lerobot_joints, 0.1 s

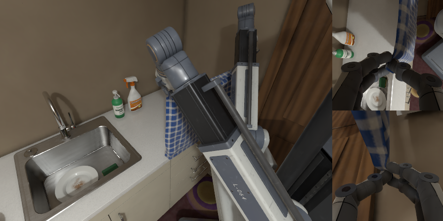R joints 94 136 134 -25 -114 -56, -73 -624 1362, -41 -28 -87, 60 -80 -2, 0, tips 0 -3 140, 12 6 145, -12 5 144. L joints -36 135 123 31 -111 6, 348 -198 1363, -3 -58 -82, -67 62 -41, 0, tips 0 9 144, 12 -1 145, -12 -3 145. Torso joints 666. Camera 323 340 1675, 6 -80 -60, -100 -7 -1
{"right_j1.pos": 93.5, "right_j2.pos": 136.0, "right_j3.pos": 133.5, "right_j4.pos": -25.2, "right_j5.pos": -114.2, "right_j6.pos": -55.7, "right_grip.pos": 0, "right_thumb_x.pos": 0.0, "right_thumb_y.pos": -2.6, "right_thumb_z.pos": 140.3, "right_index_x.pos": 11.5, "right_index_y.pos": 6.4, "right_index_z.pos": 144.9, "right_middle_x.pos": -11.5, "right_middle_y.pos": 4.9, "right_middle_z.pos": 144.1, "left_j1.pos": -36.4, "left_j2.pos": 135.5, "left_j3.pos": 122.9, "left_j4.pos": 31.3, "left_j5.pos": -111.2, "left_j6.pos": 5.9, "left_grip.pos": 0, "left_thumb_x.pos": 0.0, "left_thumb_y.pos": 8.6, "left_thumb_z.pos": 143.7, "left_index_x.pos": 11.5, "left_index_y.pos": -1.5, "left_index_z.pos": 145.1, "left_middle_x.pos": -11.5, "left_middle_y.pos": -2.8, "left_middle_z.pos": 145.2, "t1.pos": 666.3}

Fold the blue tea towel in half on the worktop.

{"right_j1.pos": 93.5, "right_j2.pos": 136.0, "right_j3.pos": 133.3, "right_j4.pos": -25.2, "right_j5.pos": -114.1, "right_j6.pos": -55.7, "right_grip.pos": 0, "right_thumb_x.pos": 0.0, "right_thumb_y.pos": 16.8, "right_thumb_z.pos": 127.7, "right_index_x.pos": 11.5, "right_index_y.pos": -14.3, "right_index_z.pos": 133.6, "right_middle_x.pos": -11.5, "right_middle_y.pos": -13.2, "right_middle_z.pos": 133.8, "left_j1.pos": -36.5, "left_j2.pos": 135.4, "left_j3.pos": 122.0, "left_j4.pos": 31.3, "left_j5.pos": -111.1, "left_j6.pos": 5.9, "left_grip.pos": 0, "left_thumb_x.pos": 0.0, "left_thumb_y.pos": -19.0, "left_thumb_z.pos": 125.9, "left_index_x.pos": 11.5, "left_index_y.pos": 20.1, "left_index_z.pos": 132.2, "left_middle_x.pos": -11.5, "left_middle_y.pos": 18.9, "left_middle_z.pos": 132.1, "t1.pos": 666.4}
